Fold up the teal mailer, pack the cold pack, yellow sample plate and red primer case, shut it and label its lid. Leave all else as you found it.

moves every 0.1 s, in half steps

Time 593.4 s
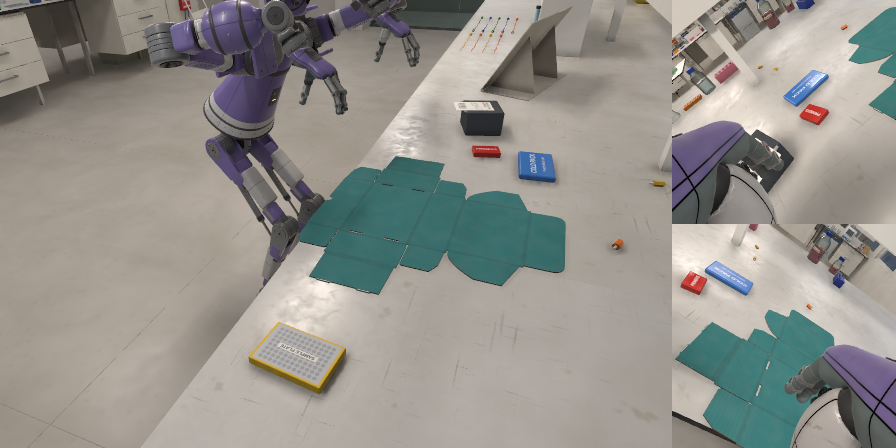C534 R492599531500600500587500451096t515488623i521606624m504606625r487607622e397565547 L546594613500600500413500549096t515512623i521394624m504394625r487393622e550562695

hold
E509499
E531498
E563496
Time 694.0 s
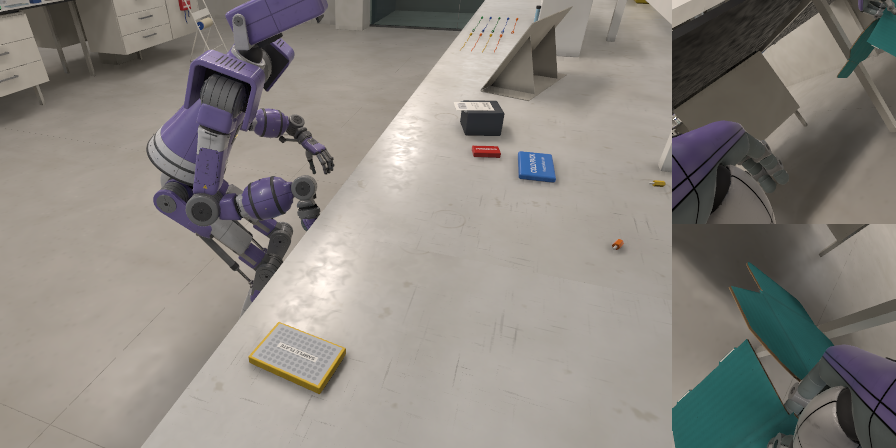C534 R478712517456589486581533452000t516541623i521552625m503551625r487552621e405671531 L482716672524594475436535568067t516494625i521413625m504412626r488412622e396656674

R500458500e503464506 L500458500e498462502
R500458500t502536480e503464506 L500458500e498462502
R500458500e502464504 L500458500e498462502
R500458500e503462506 L500460500e498462502
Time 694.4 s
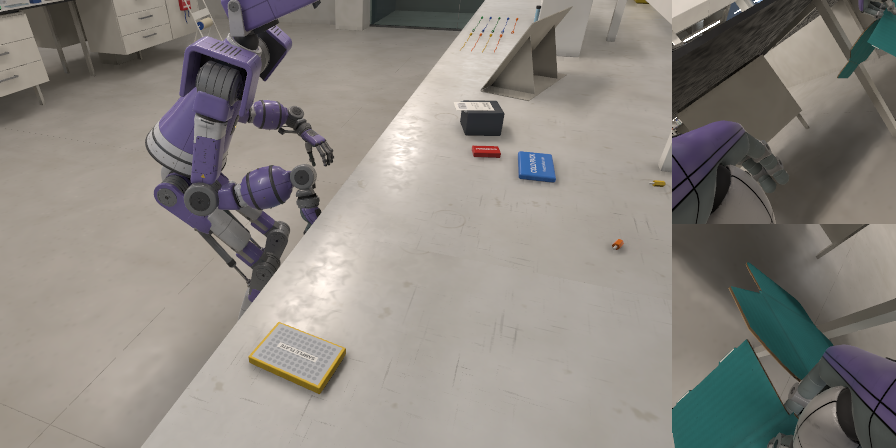C534 R478703518456589486581533452000t516541623i521552625m503551625r487552621e405663533 L482707672524594475436535568067t516494625i521413625m504412626r488412622e395647674

R500462498e501462506 L498464500e500464502
R500468498e501462506 L498468500e500464500
R498476500e499466508 L500474500e502470500
R498480502500500502500e499474508 L500480500e502476502
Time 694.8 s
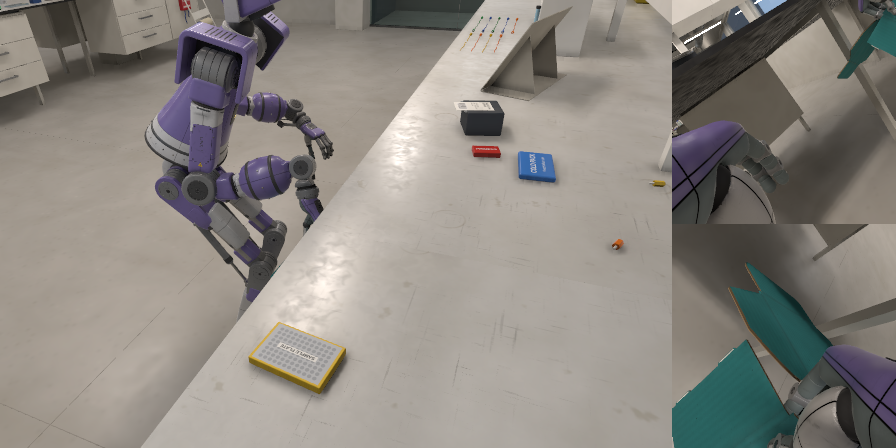C534 R478696517456589486581533452000t515540623i521552625m503551625r487552621e405655534 L482700672524594474436535568067t516494625i521413625m504412626r488412622e395640674

R498486500e501486506 L498488500e500486502
Re501496506 L498494500500500502500
hold
R500498500
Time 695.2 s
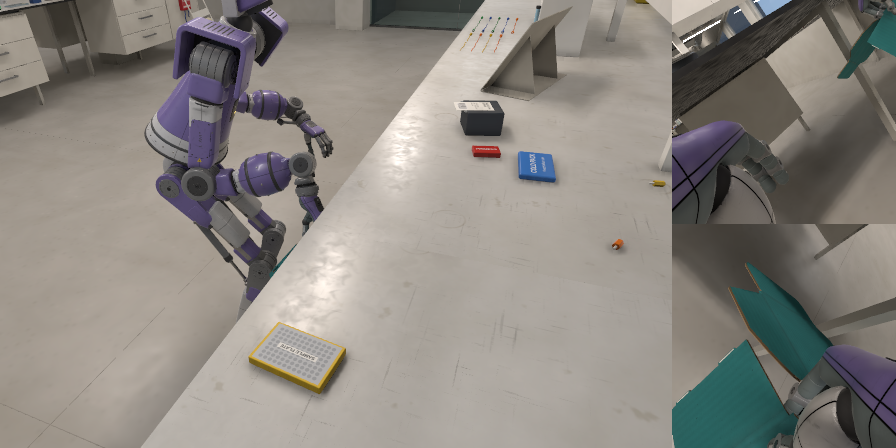C534 R477694517455588487581534452000t515540623i521552625m503551625r487552621e405654535 L481699672523594475435534568067t516494625i521413625m504412626r488412622e395638675

hold
hold
B499499498
Rm503485490 B494496492
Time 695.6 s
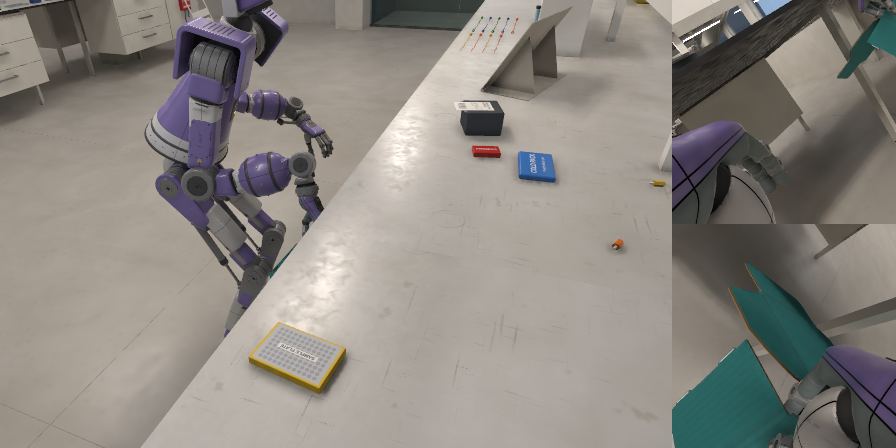C534 R477694517455588487581534452000t515540623i521552625m503551625r487552621e405654535 L482699672523594475436534568067t516494625i521413625m504412626r488412622e395638675

B485492483
B476487473
B467483463
B459480453
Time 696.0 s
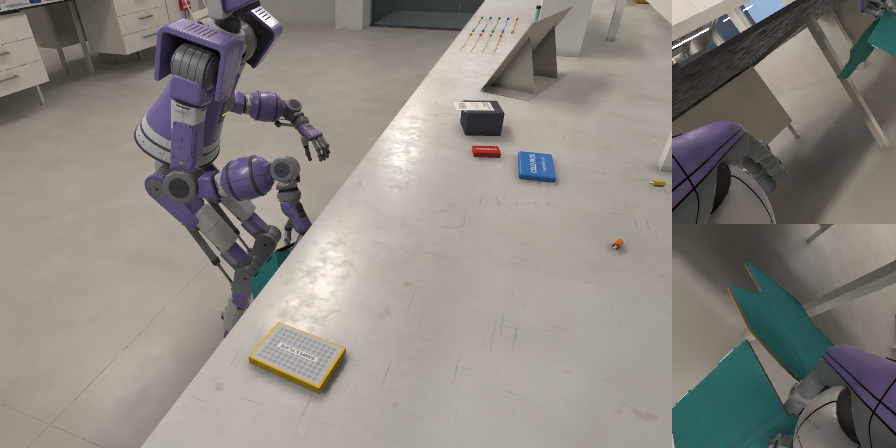C534 R461694509454588490577534446000t515540623i521552625m503551625r487552621e391654532 L477699663521594473441534573067t516494625i521413625m504412626r488412622e391638672

B452477445
B447474439
B443472435
B440471431
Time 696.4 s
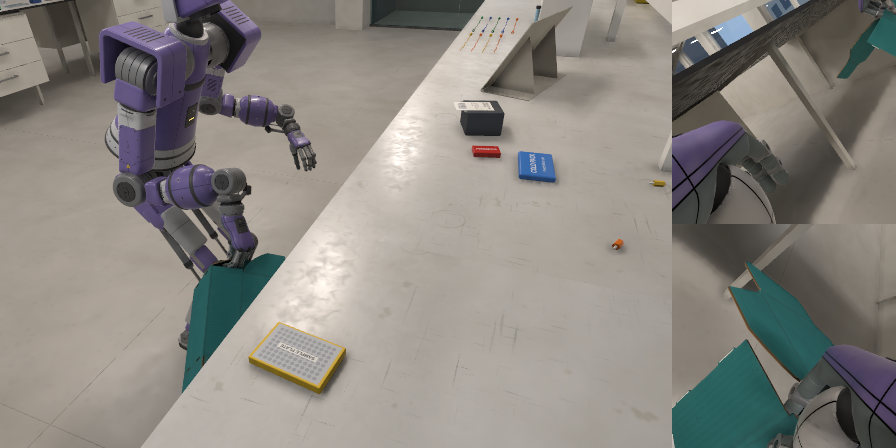C534 R421694494453588499566534433000t515540623i521552625m503551625r487552621e356654529 L465699642516594470455534582067t516494625i521413625m504412626r488412622e381638667

B439471430
B438471429
B438471429
B441472432
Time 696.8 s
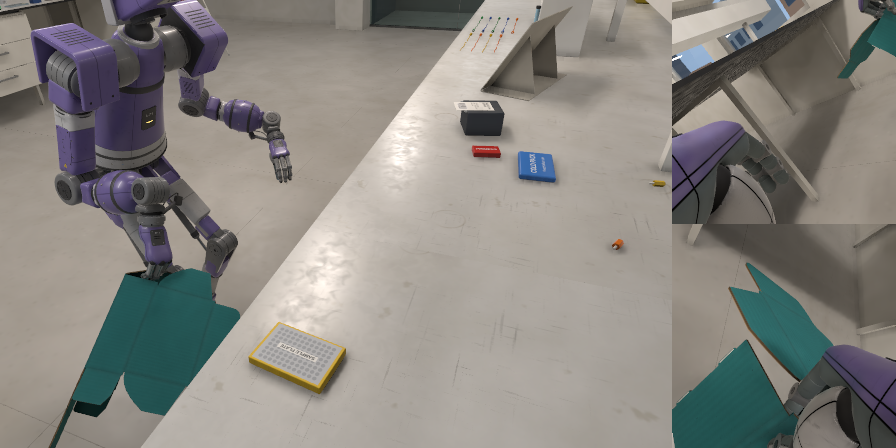C534 R371694485454588508551534421000t515540623i521552625m503551625r487552621e315654534 L445698622509594467473534590067t516494625i521413625m504412626r488412622e369638663

Rt501536480 B444474436
B449476442
B456478449
B463481456
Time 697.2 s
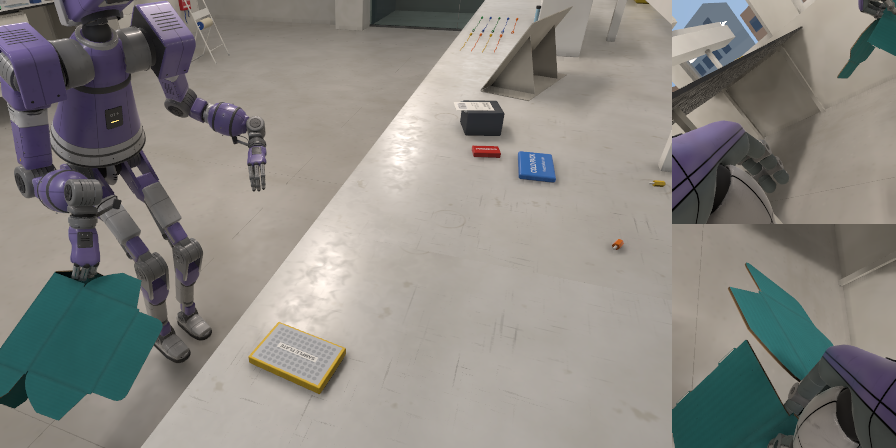C534 R329694487456589516536534413000t515540623i521552625m503551625r487552621e282654544 L425698608503594466489534593067t516494625i521413625m504412626r488412622e358638662

B471485465
B479489475
B489494487
L503502500
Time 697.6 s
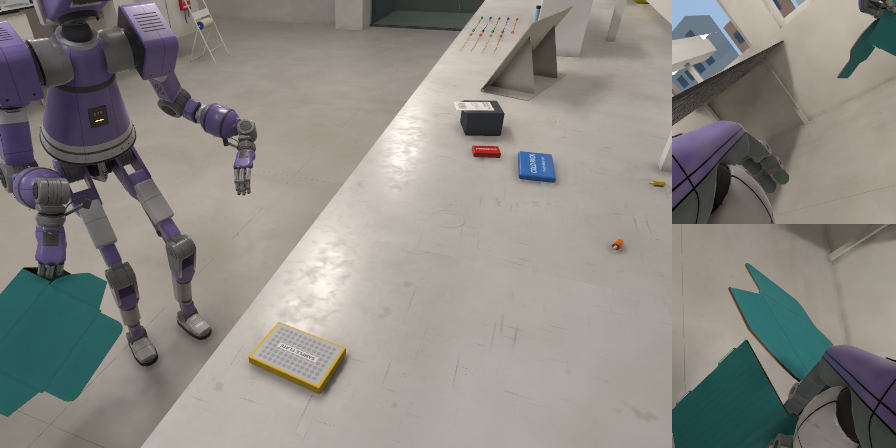C534 R310694490458589520529534410000t515540623i521552625m503551625r487552621e268654551 L416698603501594466497534594067t516494625i521413625m504412626r488412622e353638662

hold
R503500500
hold
hold
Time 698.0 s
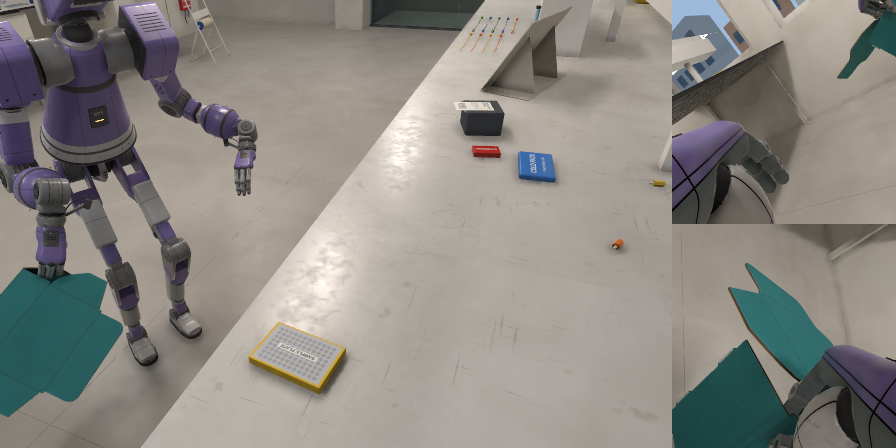C534 R311694490457588520529534410000t515540623i521552625m503551625r487552621e269654551 L416699603500594466497534594067t516494625i521413625m504412626r488412622e353638662

hold
hold
R503490494497496486500e474492495 L507482495503504500500t499498500i500504500m500505500r500504500
R507482490496492472500i497475486m503484490r501496499e450484492 L512464490506508500500t499492500i500510500m500510500r500510500
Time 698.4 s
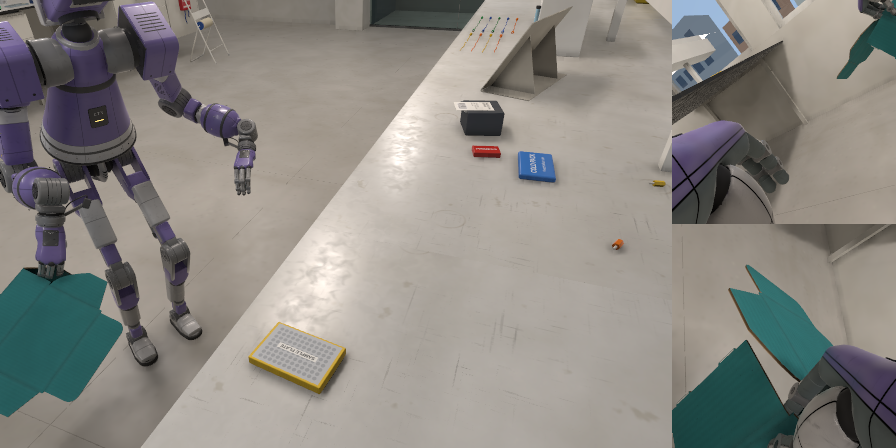C534 R311694489461590519531532410000t515540623i521552625m503551625r487552621e267653550 L417697603500594466498534594066t515494625i521413625m504413626r488412622e354638663

R508478488496490466500e450482501 L515458487507510498500t500490500i500512500m500512500r500512500
R508478488496490466500 L516456485507510498500t500491499i500505500m500506499r500505500
R508478488496492466500i497475486r501495498 L516456485507510498500t500493499i500505500m500505499r500505500
R508478488496492466500 L515458487506510500500t500492499i500507499m500505499
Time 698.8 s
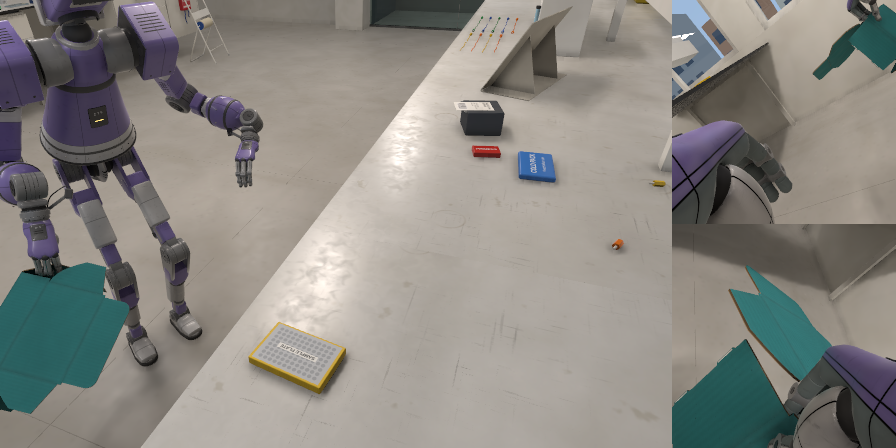C534 R314690487483598514544520412000t515540623i522552625m503551625r487552622e258650552 L420688600499596472505528596045t515483624i521423626m504423625r488422622e360635666

R508480488493490466500 L515456487506510500500t500501500i500502500m500502500r500502500
R506480487493490466500 L516456488507510498500t500496500i500503500m500501500r500501500
R506480487496492466500 L518458486507510498500t500501500i500498500
R508480488496492466500 L516458485506510500500i500499500
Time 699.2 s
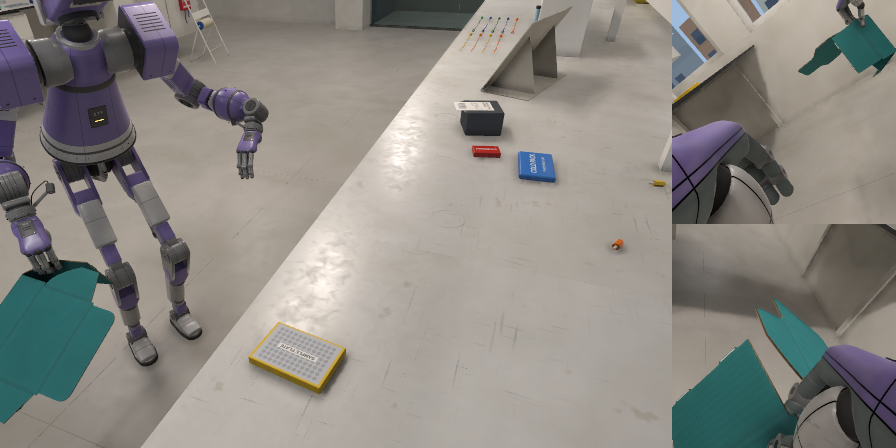C534 R317685484507599511553505415000t515540623i521552625m503551625r487551622e250646554 L423679597498597477513523596038t515480624i521428625m504426625r488425622e369632668

R508482488496490466500 L515458487506510500500
R506482487496490466500 L515456487506510497500
R506482487496492466500 L515458487506510497500
R508482488494492465500 L515456487506510500500
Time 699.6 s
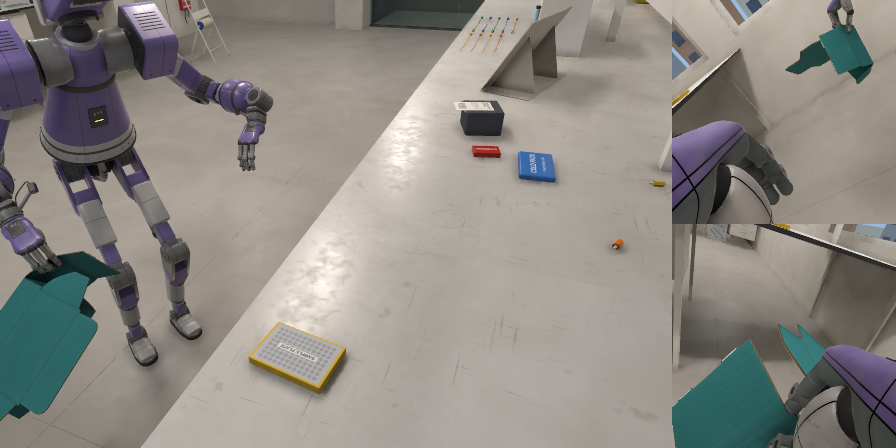C534 R319681481531595509558489419000t515540623i521552625m503551625r487551621e244641554 L427670595498598481520519596040t515481624i521426625m504426625r488425622e378629669

R508482491493490466500 L515458487507510501500
R510480492494490465500 L514456488507510498500
R510482492496492466500e481486488 L512456487507510498500
R510482492496492466500e491494492 L512456487507510498500
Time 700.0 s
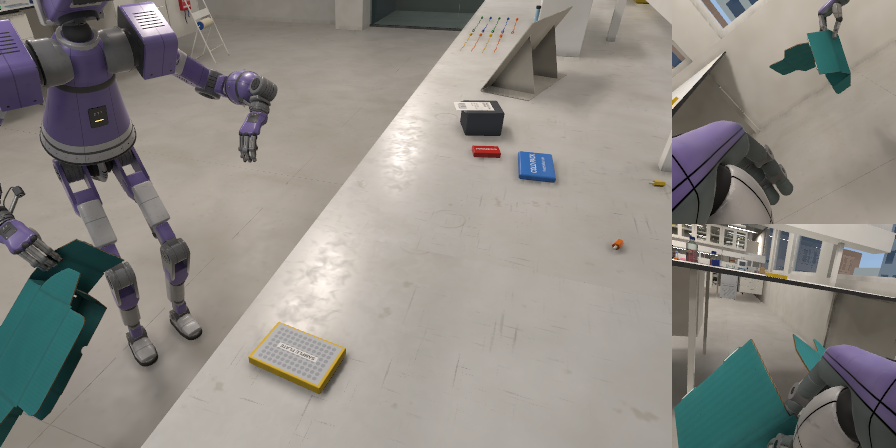C534 R322677479553584509558471424000t516540623i521552625m503550625r488550621e238637551 L429660592497599487527513595040t515481624i521426625m504426625r488425622e388625669

R510482495496492466500e504504498 L512458487506510500500
R511480497496492466500e522516506 L511456488506510500500
R513480498496490466500 L511456488506508500500
R515478498494490465500 L511454488
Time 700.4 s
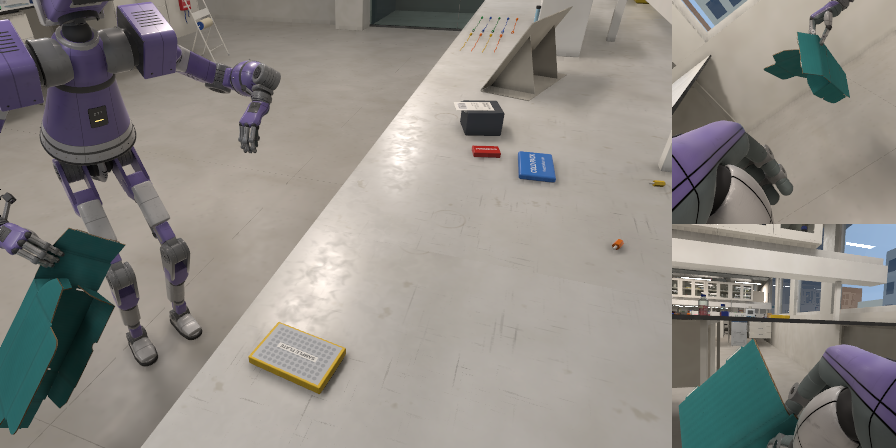C534 R325672478571569511554456428000t516540623i521552625m503550624r488549621e241640552 L432651590497600492534509594040t515481624i521426625m504426625r488425622e397619668

R520470499494490465500 L511456488
R527460506496488466500 L509454490
R537446512494486468500i497473485m502486491 L507454490
R548436522493486469500 L507456490
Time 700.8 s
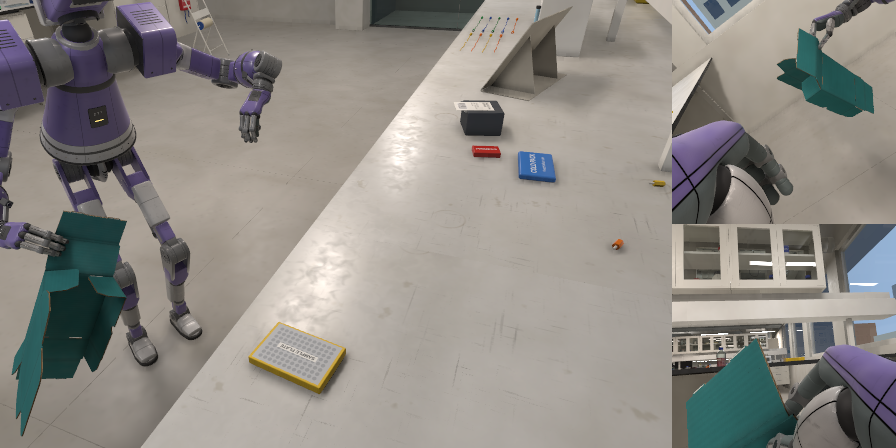C534 R331663479586549515546440435000t516540624i521553625m503549624r488548620e251646553 L434641587497600492534509594040t515481624i521426625m504426625r488425622e403615667

R554428533493486469500 L507456490
R556424540493486469500 L505456491
R557422544494484468500e523512499 L505454491
R557422544494484468500e515508492 L504454490
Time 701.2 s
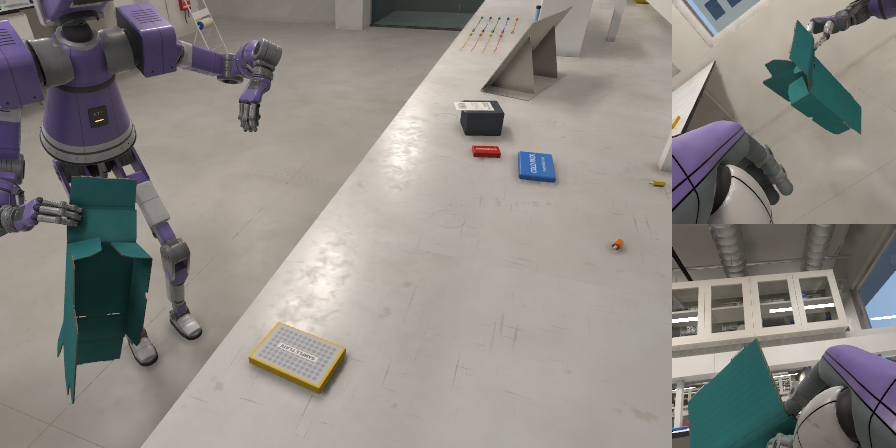C534 R344646488593530523537427442000t516540624i521553625m504549624r488548620e257649554 L435631585497600492534508593040t515481624i521426625m504426625r488425622e408611666

R557422544494486468500e516508488 L504454490
R559422545493486469500e525510488 L504454490
R560424547493484469500t500536479m501487491r499500500e527512482 L504456490500498500500
R559424545494486468500e536514479 L504456490
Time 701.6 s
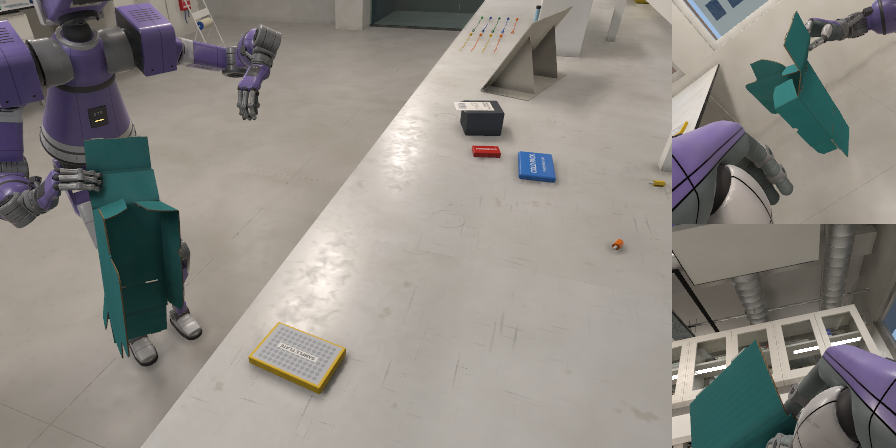C534 R356629498594509532525418449000t516540624i521553625m504549624r488548620e262651550 L436621583497600492534508594040t515481624i521426625m504426625r488425622e413605665

R557424544494486468500e552518485 L502456491
R557424544493486469500t499536480m500489493r501497499e568520491 L504454493
R560422547493486469500e578518492 L505454491
R556428543494486471500e576514491 L504458490
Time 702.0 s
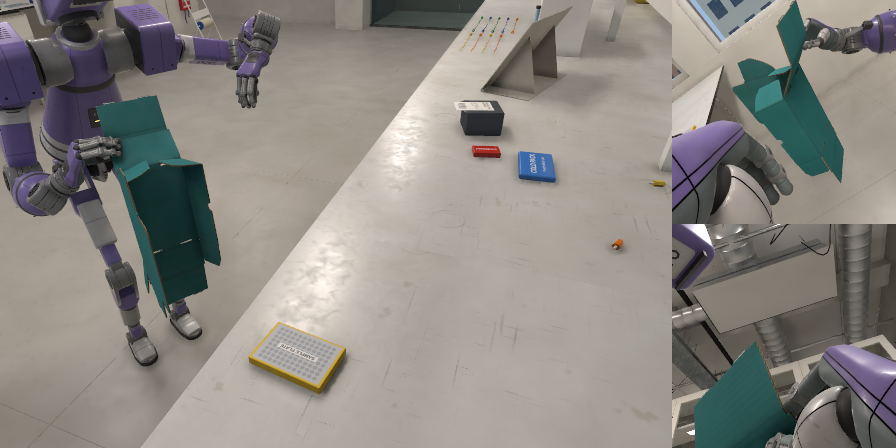C534 R369611508590489542510411455000t517540624i521553626m506549624r488546620e275655548 L437612581497600492534508594040t515481624i521426625m504426625r488425622e417598663

R534454525496490480500m499490494 L500474494
R510484509
Rm499492495r501498499 L500500500
Rt498536479m497494496
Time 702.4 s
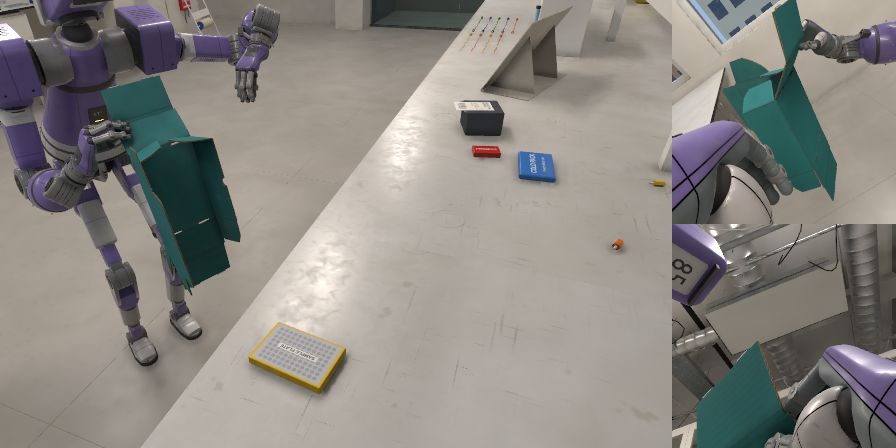C534 R373605512587482546505410457000t517540624i522553626m508549624r488545619e281656547 L437608580497600492534508594040t515481624i521426625m504426625r488425622e418595663

hold
Rm498492495 L500500500
E500496
Rt498535480i497472484m500490494 E500476
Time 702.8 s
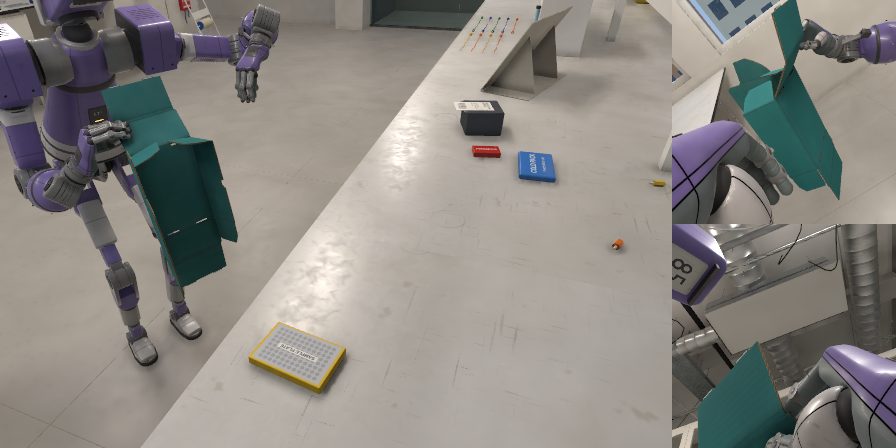C534 R373605512587483546505410457000t517540623i521553626m504549624r489545619e281656547 L437608580497600492534508594040t515481624i521426625m504426625r488425622e418595663

E500445
E500412
E500390
E500382
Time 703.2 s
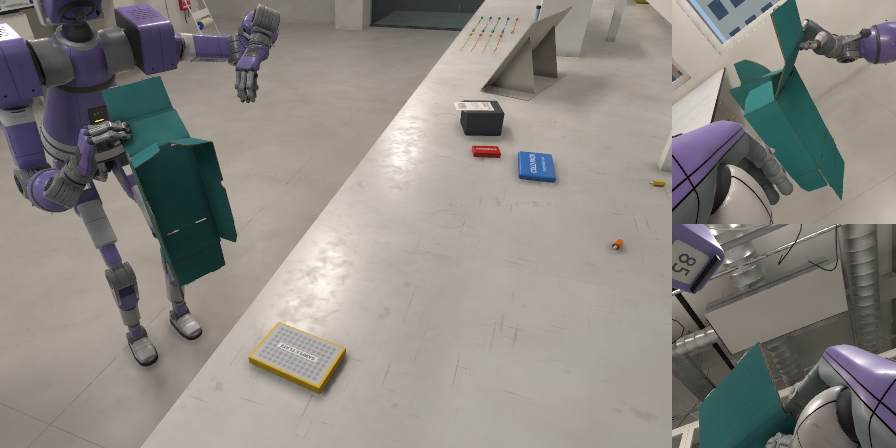C534 R373605512587483546505410457000t517540623i521553626m505549624r489545619e281656547 L437608580497600492534508594040t515481624i521426625m504426625r488425622e418595663

E500394
E500424
Rm500491495r500498499
hold
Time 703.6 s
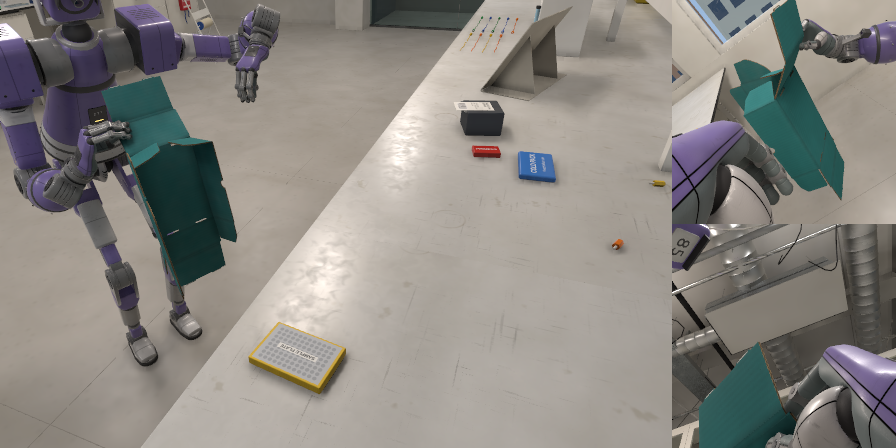C534 R373605512587483546505410457000t517540623i521553626m505549624r489545619e281656547 L437608580497600492534508594040t515481624i521426625m504426625r488425622e418595663

hold
hold
hold
hold
Rt497535480m502491495r500497499
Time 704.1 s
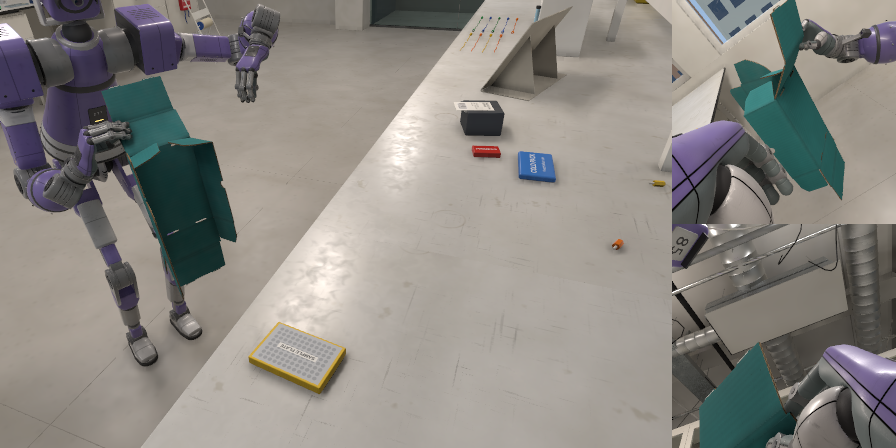C534 R373605512587483546505410457000t517540623i521553626m504549623r488545619e281656547 L437608580497600492534508594040t515481624i521426625m504426625r488425622e418595663

R504480493
R511448483499498499500m500492496
R516424477499494499500m497496498r501497499
R514418475500494500500
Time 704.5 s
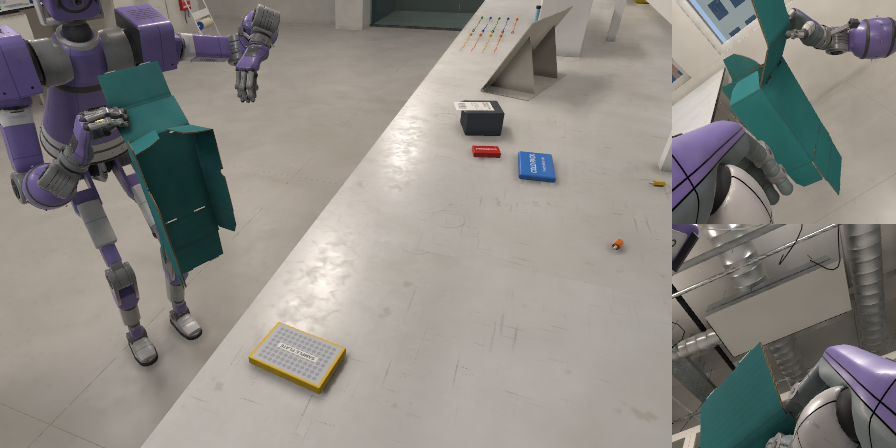C534 R375594508585483549506410457000t517540623i521553626m504549624r488544620e284656539 L437608580497600492534508594040t515481624i521426625m504426625r488425622e418595663

R514414475501494499500i497471483m500492495e515486416
R514414475501494499500
R514416475500494500500
R514414475500496500500
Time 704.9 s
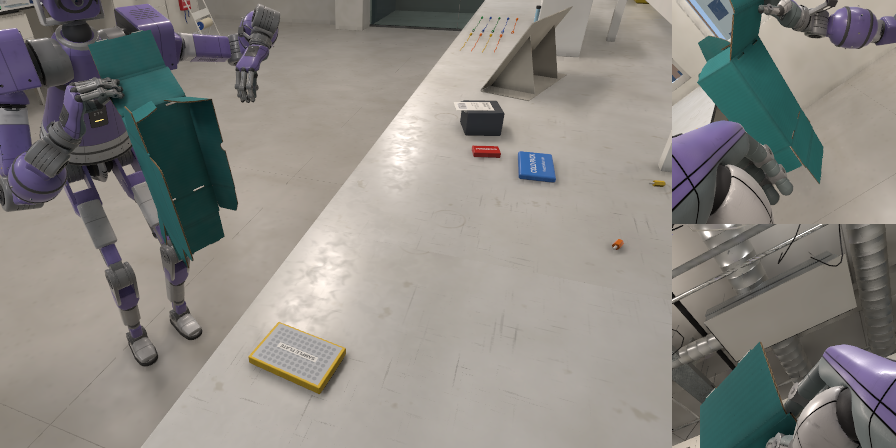C534 R379575503583483553509410457000t517540624i521553626m503549623r489544620e288651520 L437608580497600492534508594040t515481624i521426625m504426625r488425622e418595663

R512416478500496497500
R509420481500496497500t496535480m502492495r501496498
R508424485500496500500
R505426488500496500500e505448426
